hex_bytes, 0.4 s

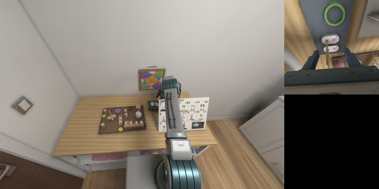R 161 759 703, -38 92 -7, 7 -5 -100, 67. Base. Camera 1618, 0 70 72, 100 0 0

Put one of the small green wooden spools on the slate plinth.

4A69036327518E0606957800800800
